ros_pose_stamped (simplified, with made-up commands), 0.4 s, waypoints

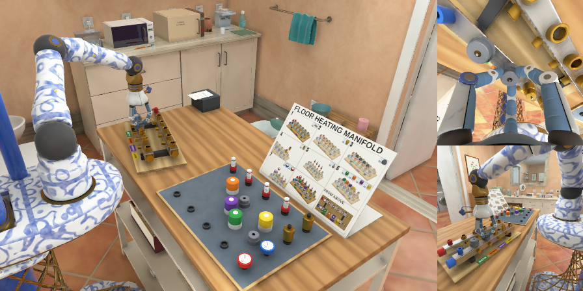R 429 343 103, -1 1 -100, 4 -100 -1, 27, tips 0 -21 146, 19 7 146, -17 13 146. Base. Camera -25 -960 801, 47 71 -52, 83 -55 1
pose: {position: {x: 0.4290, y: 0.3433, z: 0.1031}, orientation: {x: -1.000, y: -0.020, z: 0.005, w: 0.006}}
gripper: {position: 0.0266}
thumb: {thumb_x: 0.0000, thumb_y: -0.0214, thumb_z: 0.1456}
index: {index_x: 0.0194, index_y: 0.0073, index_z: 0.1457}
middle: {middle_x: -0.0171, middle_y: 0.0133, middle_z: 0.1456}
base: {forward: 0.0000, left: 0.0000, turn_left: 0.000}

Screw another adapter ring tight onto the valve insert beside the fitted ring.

pose: {position: {x: 0.4287, y: 0.3422, z: 0.1009}, orientation: {x: -0.991, y: 0.131, z: 0.006, w: 0.004}}
gripper: {position: 0.0116}
thumb: {thumb_x: 0.0000, thumb_y: -0.0067, thumb_z: 0.1388}
index: {index_x: -0.0046, index_y: 0.0067, index_z: 0.1357}
middle: {middle_x: -0.0029, middle_y: -0.0067, middle_z: 0.1347}
